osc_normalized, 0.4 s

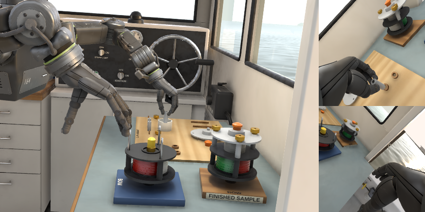R 423 -439 269, 0 0 -100, 94 34 0, 81, tips 13 -10 103, 18 89 104, 3 90 105, -11 90 102, -24 88 86. L 489 227 144, 0 0 -100, -100 6 0, 7, tips 13 -29 104, 20 -50 105, 5 -48 106, -8 -35 48, -18 -35 44. Base. Camera 596 -1068 467, -10 97 -23, 99 12 7

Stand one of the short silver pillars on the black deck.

[0.000, -0.002, -0.001, 0.000, 0.000, 0.000, -1.00, 0.000, 0.000, 0.000, 0.000, 0.000, 0.000, 0.000, 0.000, 0.000, 0.000, 0.000, 0.000, 0.000, 0.000, 0.000, 0.125, -0.561, 0.160, 0.000, 0.001, -0.233, 1.00, 0.001, 0.017, 0.006, -0.001, -0.006, 0.001, 0.000, 0.000, 0.000, -0.006, 0.000, 0.003, -0.001, 0.000, 0.007, 0.000, 0.000, 0.000]
